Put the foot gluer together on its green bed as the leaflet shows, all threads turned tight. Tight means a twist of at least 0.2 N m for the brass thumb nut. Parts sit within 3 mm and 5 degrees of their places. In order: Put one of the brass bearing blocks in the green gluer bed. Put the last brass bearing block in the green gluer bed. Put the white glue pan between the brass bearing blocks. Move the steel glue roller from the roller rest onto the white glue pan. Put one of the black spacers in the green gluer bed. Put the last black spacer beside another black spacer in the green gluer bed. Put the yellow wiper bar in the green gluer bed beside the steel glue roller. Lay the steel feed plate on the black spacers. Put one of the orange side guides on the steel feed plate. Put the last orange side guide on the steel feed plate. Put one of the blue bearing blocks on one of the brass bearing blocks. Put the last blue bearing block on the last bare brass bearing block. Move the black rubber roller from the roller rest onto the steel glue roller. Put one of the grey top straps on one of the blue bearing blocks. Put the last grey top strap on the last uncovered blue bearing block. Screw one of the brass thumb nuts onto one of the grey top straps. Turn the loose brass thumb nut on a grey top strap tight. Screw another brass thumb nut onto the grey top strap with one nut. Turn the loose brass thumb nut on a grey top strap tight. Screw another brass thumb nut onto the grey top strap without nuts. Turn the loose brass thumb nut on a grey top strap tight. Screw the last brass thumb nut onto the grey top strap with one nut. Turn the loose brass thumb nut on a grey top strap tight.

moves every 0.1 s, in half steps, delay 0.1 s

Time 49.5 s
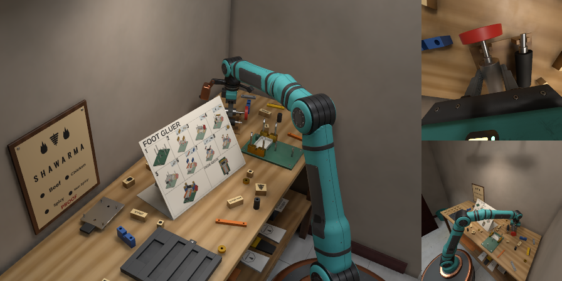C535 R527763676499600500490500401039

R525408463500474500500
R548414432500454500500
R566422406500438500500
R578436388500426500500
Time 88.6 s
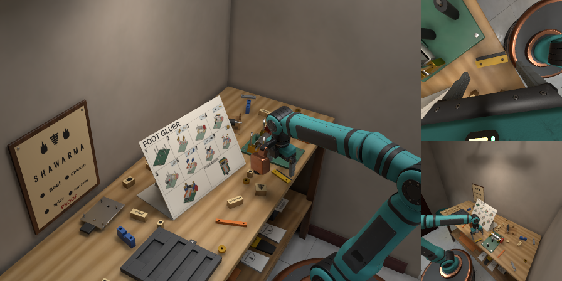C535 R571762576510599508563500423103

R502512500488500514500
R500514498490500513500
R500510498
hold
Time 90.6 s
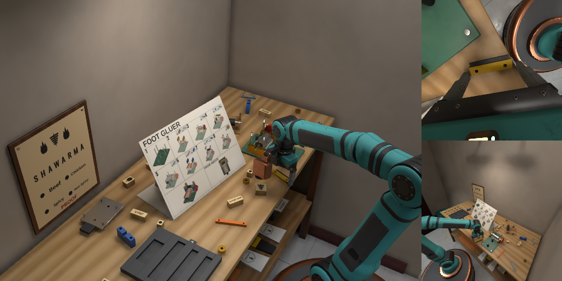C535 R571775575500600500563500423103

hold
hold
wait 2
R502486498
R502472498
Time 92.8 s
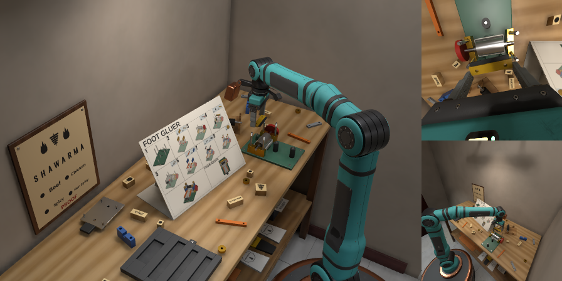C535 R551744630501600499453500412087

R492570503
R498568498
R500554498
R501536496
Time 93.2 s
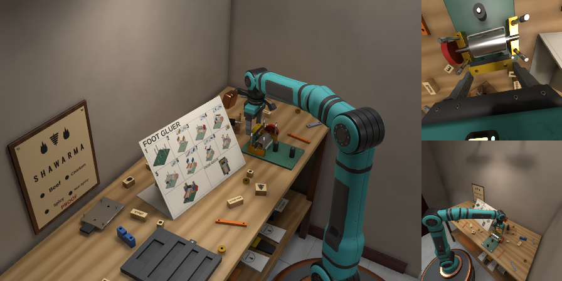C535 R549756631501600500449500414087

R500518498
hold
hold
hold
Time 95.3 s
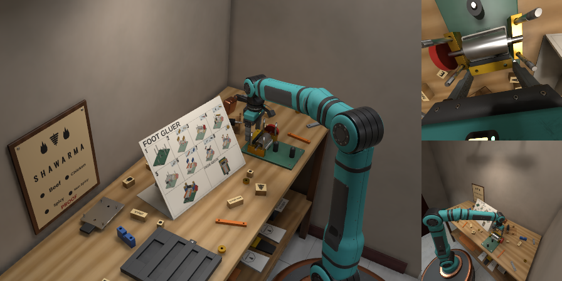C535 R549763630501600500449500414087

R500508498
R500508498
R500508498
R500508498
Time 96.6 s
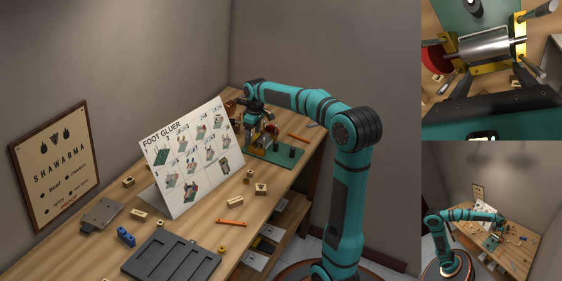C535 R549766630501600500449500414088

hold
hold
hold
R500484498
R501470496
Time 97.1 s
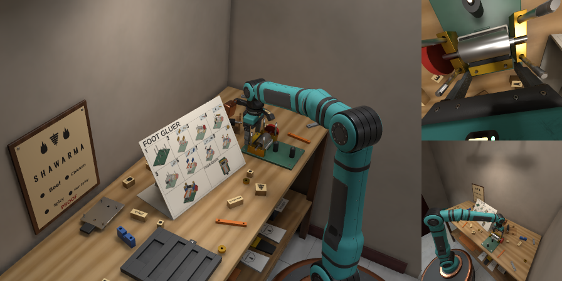C535 R548767630501600500449500414094

R501446496
R501424496
R500394498500502500500
R501370496500504500500
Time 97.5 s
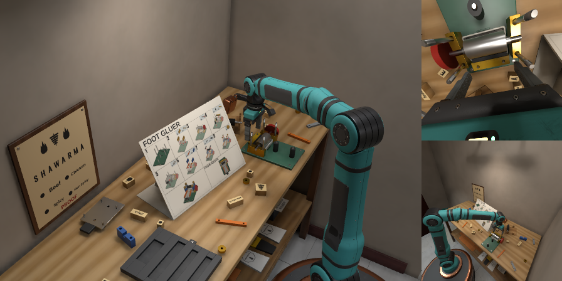C535 R548759630501600500449500414094

R495354493500508500500
R486350486500512500500
R473358476500516500500
R462368468500518500515
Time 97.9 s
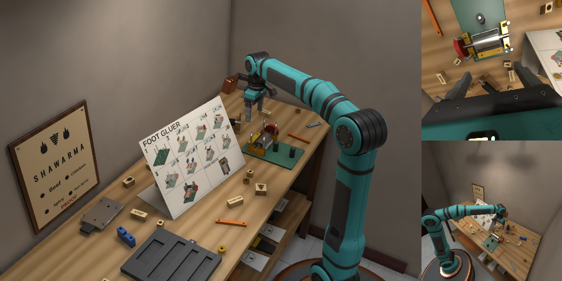C535 R547734629501600500445500416094

R449384457500520500500
R436398449500520500500
R424418437500520500500
R413434429500522500500
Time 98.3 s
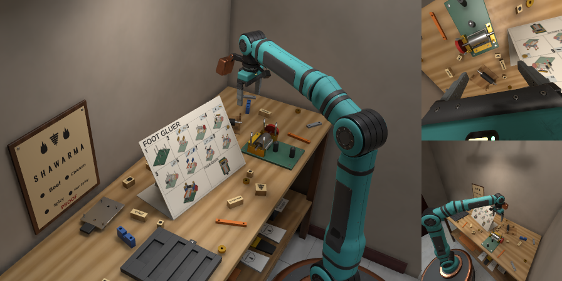C535 R539713623501600500436500423109

R402454420500524500500
R393466412498526502500
R386480407498528502500
R382488403500528502500
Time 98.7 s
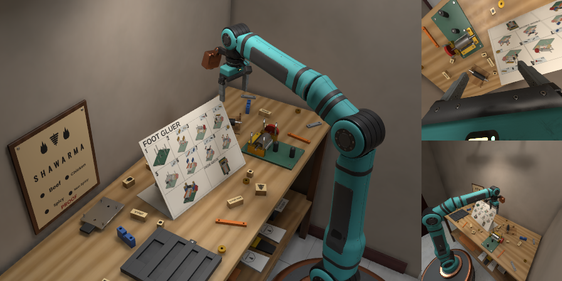C535 R522703609501600500425501434109

R378494402500530500500
R379496400500532502500
R378496402500532502500
R378494402500532502500
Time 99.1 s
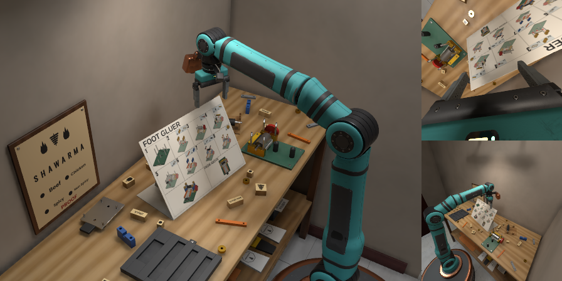C535 R500702592501600500414501449109

R378494402500532502500
R378496404498534502500
R380494403498534502500
R378496402498534502500
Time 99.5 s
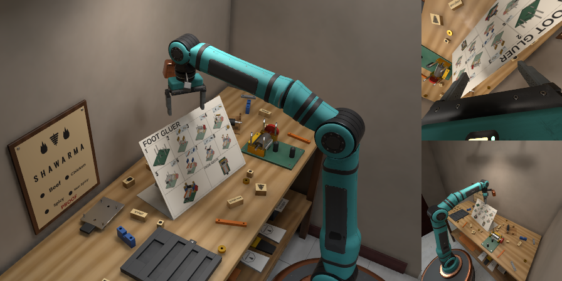C535 R478701575500600500405500467109

R378494402500534500500
R380496403500532500500
R380496405500532500500
R382496405498532502500
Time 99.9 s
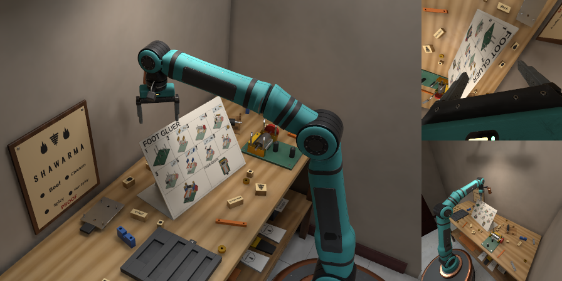C535 R456700557501600500401501488109

R384502407498530502500
R389512410498528502500
R400526419500526500500
R413542429500524500500
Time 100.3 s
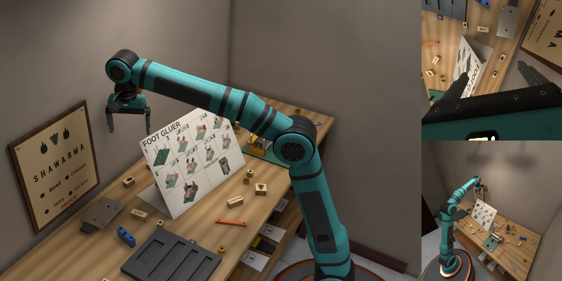C535 R435701540500600500400500508109

R424562439500522502500
R433580446498522502500
R442600454498522502500
R451618459500522500500
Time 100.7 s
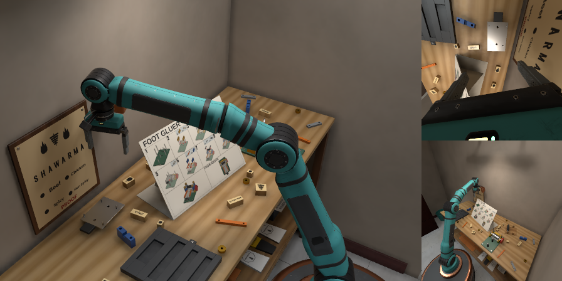C535 R419711528500600500403500522109

R462632466500522500500
R471640476500522500500
R482636483500520502500
R489624490500516502500
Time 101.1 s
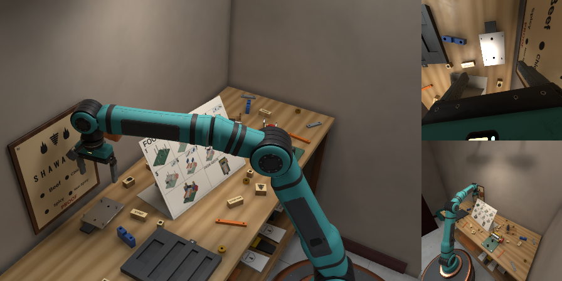C535 R411735521501600500407501536109

R497600495500512502500
R500578498500508500500
R502554498500506500500
R502536498
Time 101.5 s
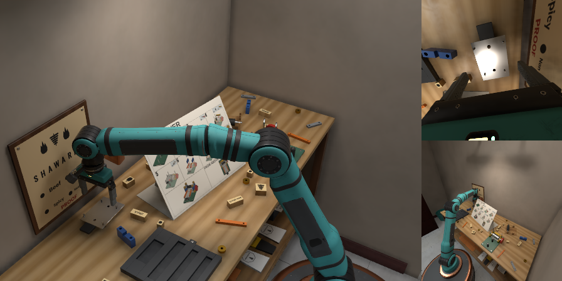C535 R409755520500600500410500544109

R502518500
hold
hold
hold
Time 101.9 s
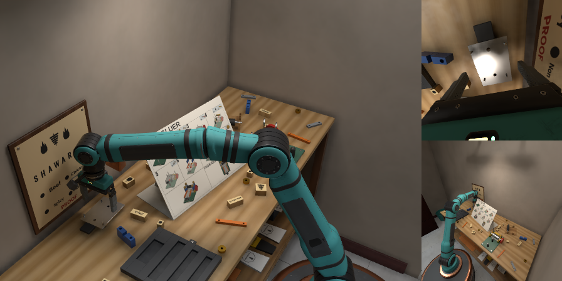C535 R409760520500600500411500545109

hold
hold
R504496503
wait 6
R502514502
R500532502
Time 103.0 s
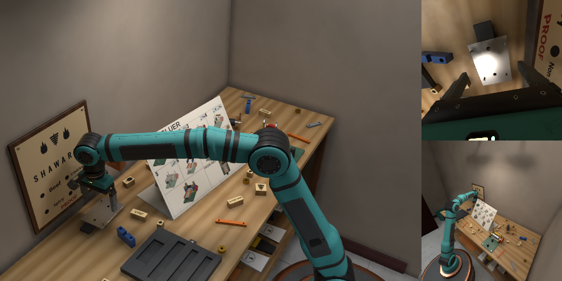C535 R410760520500600500411500545109

R500552500
R502558500
R504550501
R502536500
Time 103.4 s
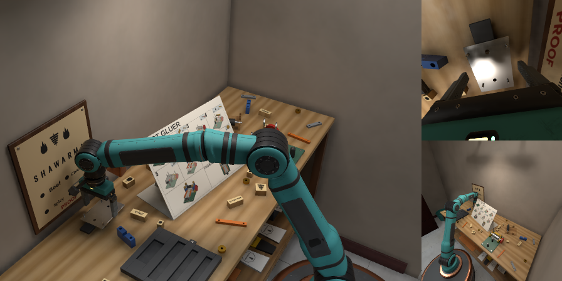C535 R409768520500600500411500545109

R502518500
hold
hold
R502496500500500502473
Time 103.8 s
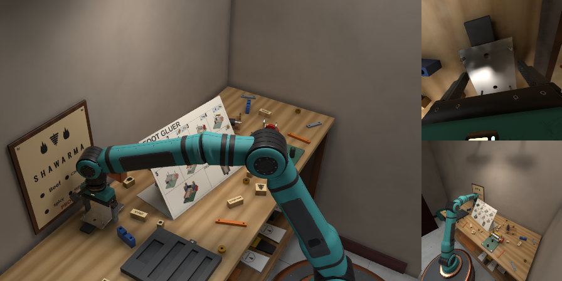C535 R409774520500600500411500545109

hold
hold
hold
hold
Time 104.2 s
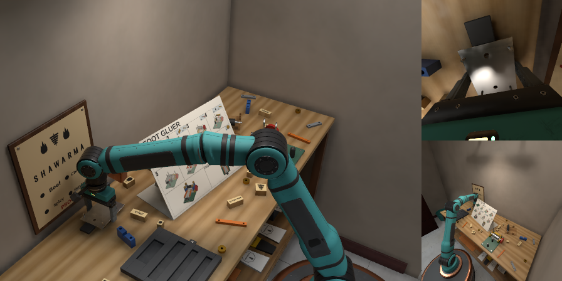C535 R409774520500600500411500545094

hold
R502484500
R502468502
R504440501
R504416501500498500500
R506384501500492500500
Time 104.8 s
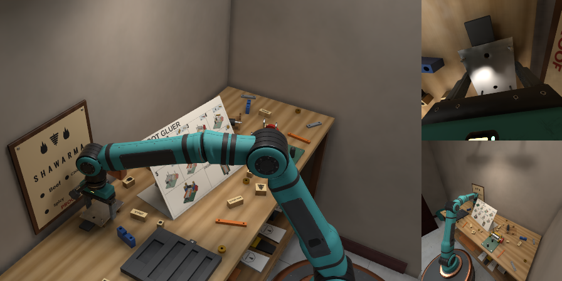C535 R409769520500600500411500545094

R508360499500488500500
R516344498500484500500
R525340495500482500500
R535346495500480500500
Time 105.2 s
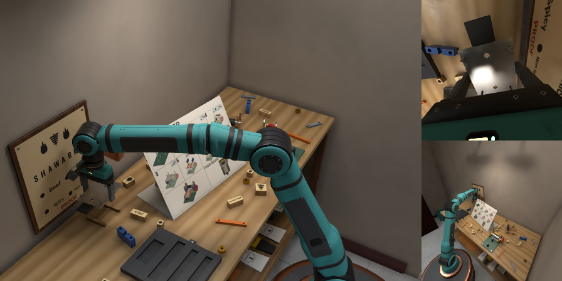C535 R410747520500600500408500539094

R546354492500478500500
R558370492500478500500
R570386490498478500500
R584408491498480500500
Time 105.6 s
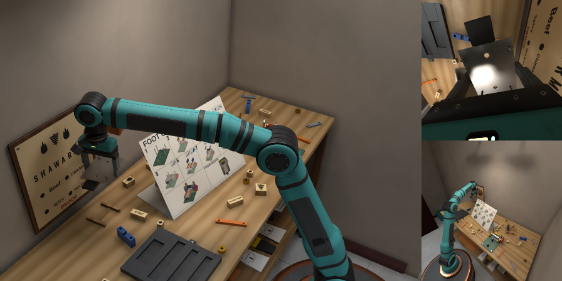C535 R419718518500600500403500525094

R594430493500480500500
R605452497500480500500
R617470500500478500500
R628492508500476500500
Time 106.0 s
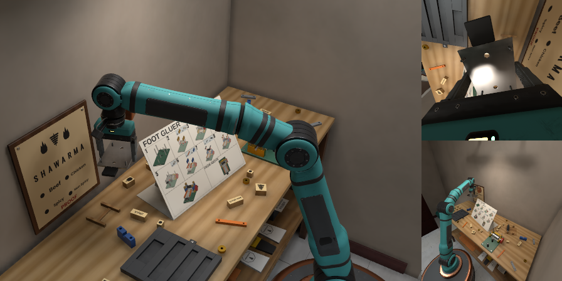C535 R433707517500600500401500514094

R639508513500474500500
R648520523500470500500
R653524533500468500500
R653526546500468500500
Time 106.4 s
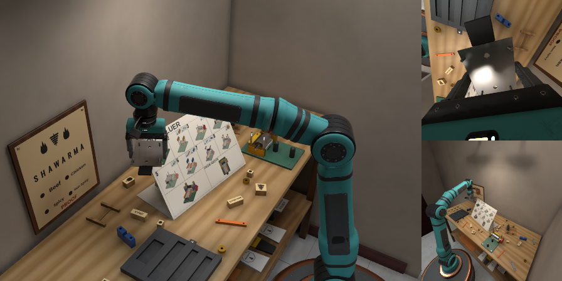C535 R457708519500600500400500497094

R650526555500468500500
R644526565500468500500
R641526572502468500500
R638526580502466498500
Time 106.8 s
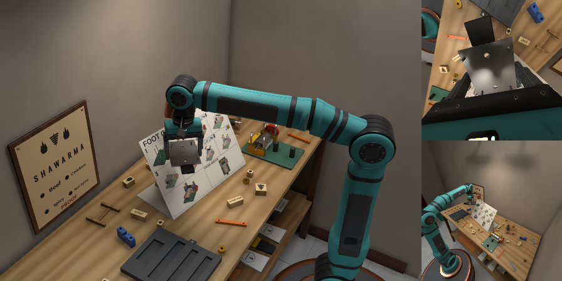C535 R487714531499600499403499474094

R636526586502466498500
R629526591502466498500
R624526596502468500500
R621526600502468500500
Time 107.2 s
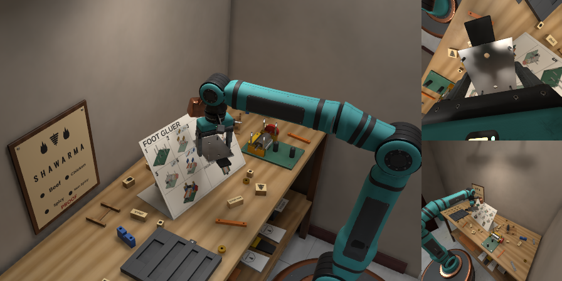C535 R509719544500600499410499457094

R621526604502470500500
R618526607502470498500
R616526611502470498500
R614526613502472498500
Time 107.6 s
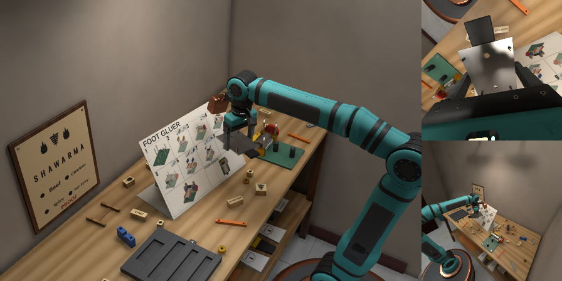C535 R530724562499600499420499440094

R614526613502472498500
R614526613502474498500
R613528615502476498500
R612532612500478498500
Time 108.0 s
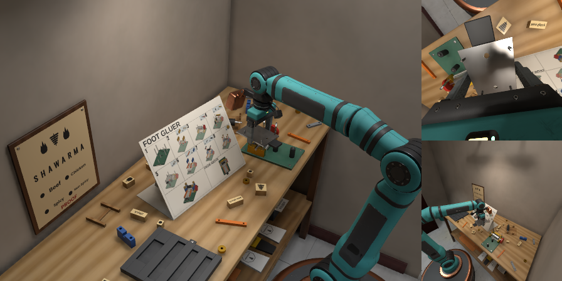C535 R550730582499600499432499426094

R612538610500478498500
R607546602502480498500
R596556592502484498500
R573564567502488498500
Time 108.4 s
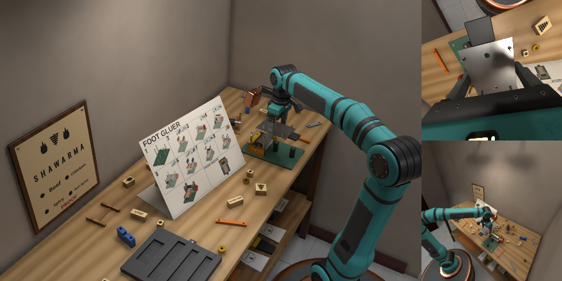C535 R570737602499600499443499418094

R547570543500492498500
R523572521
R509568509
R502556502
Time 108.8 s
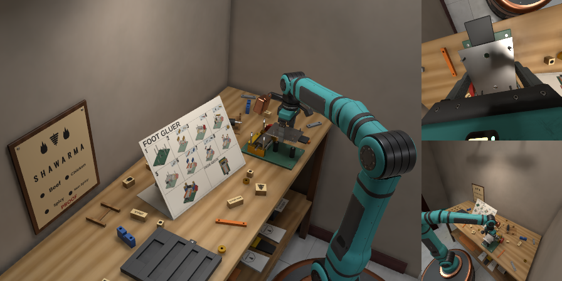C535 R580750611500600499448499414094

R500538498
R500518498
R500506498
hold
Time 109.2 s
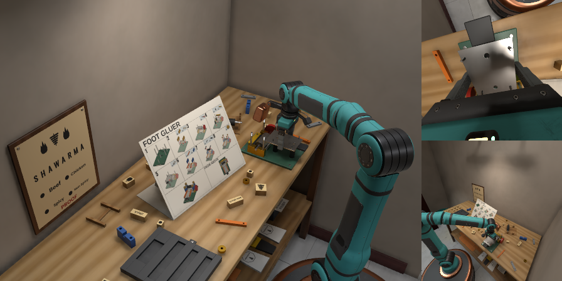C535 R580759612500600499448499414094

hold
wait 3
R499496496
hold
hold
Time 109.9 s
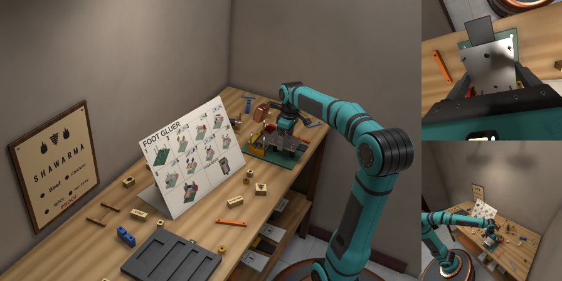C535 R580759612500600499448499414094

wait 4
R501498496
R501502496
R503504496
R503506496502500500500
R502506498
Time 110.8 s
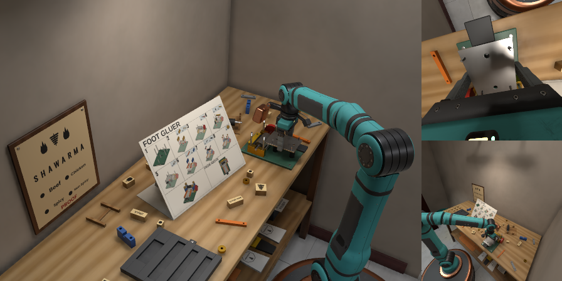C535 R580760611500600499448499414094

R500506498
R500508498
R500508498
R503508496
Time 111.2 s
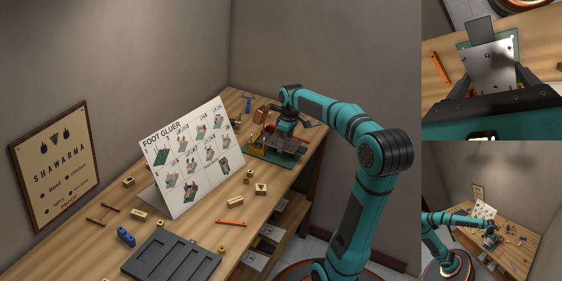C535 R580762611500600500448500414094

R503508496
R501506496
hold
hold
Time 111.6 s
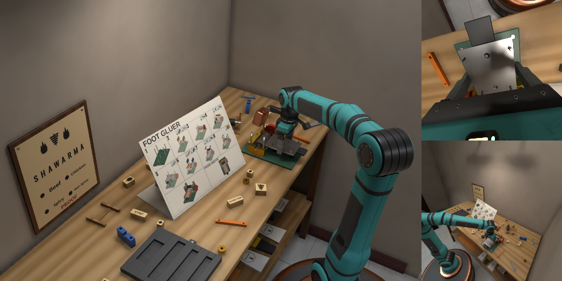C535 R580764611500600500448500414094

hold
R500496498
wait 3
R500498498500500500510
hold
hold
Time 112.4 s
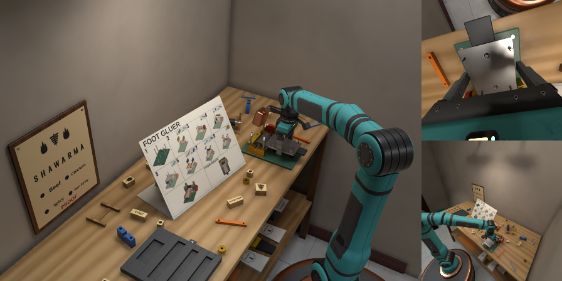C535 R580764611500600500448500414104

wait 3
R501486496
R502470498
R504452503
R511440512500502500460
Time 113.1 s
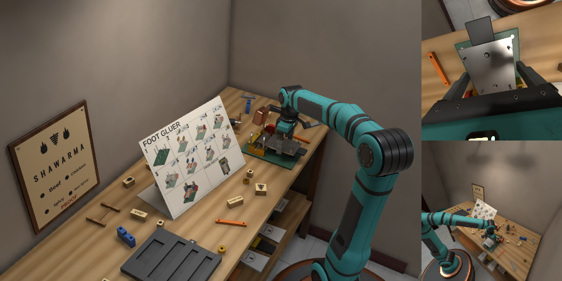C535 R580762611500600500448500414104

R526442534500504500460
R543454556500506500460
R563478585500508500460
R576500606500510500464
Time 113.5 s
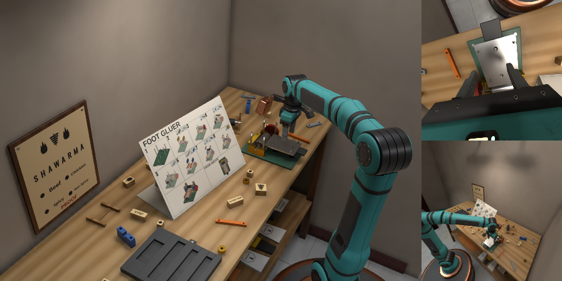C535 R584752617500600500447500415064

R580522610500510500500
R571536599500508498500
R555546572500506498500
R536548545502504498500
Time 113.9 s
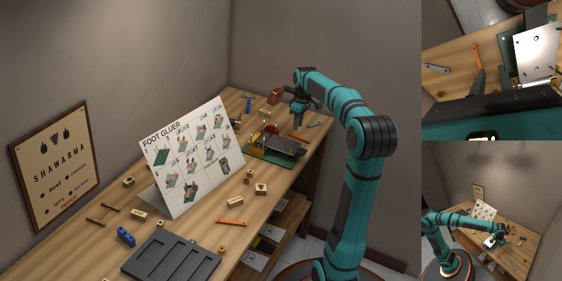C535 R597755636499600499442499419028

R519542523502504500500
R509532507
R504518503
hold
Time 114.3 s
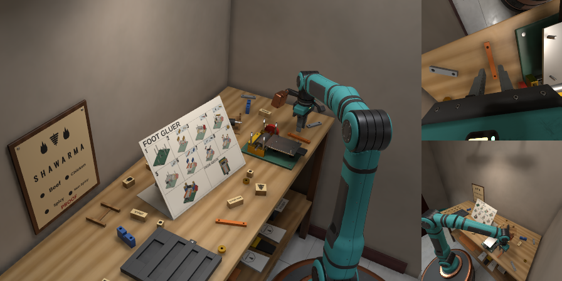C535 R602763642499600500440499420028

R500500498
hold
hold
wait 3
R498510498500500498500
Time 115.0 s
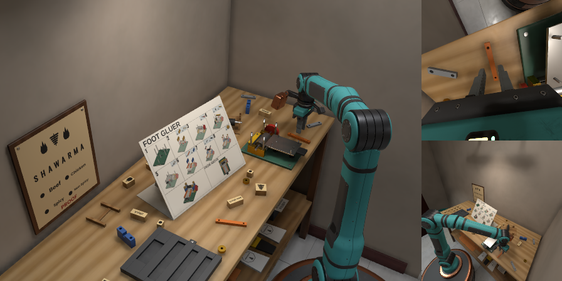C535 R602764643499600500440500420028

R498524498
R498540498
R501546496
R501540496
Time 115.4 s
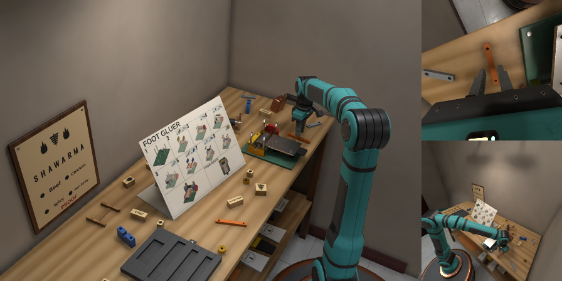C535 R601769643500600500440500420028

R501528496
R501514496
hold
hold
